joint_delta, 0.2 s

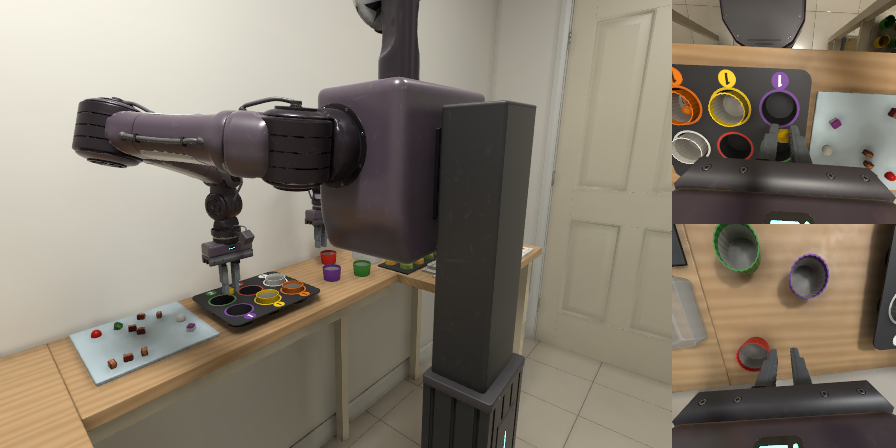R joints 100 44 -118 79 -68 14 128, 553 -292 88, 0 7 -100, 3 100 7, 18. L joints 97 33 -110 104 -73 2 156, 454 123 88, 0 0 -100, 8 100 0, 16. Torso joints 790. Base. Camera -316 565 442, 66 -71 -23, -74 -68 -2

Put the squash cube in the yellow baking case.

R508516470436503531424500 L484407523475490500585499 T499 B500500500
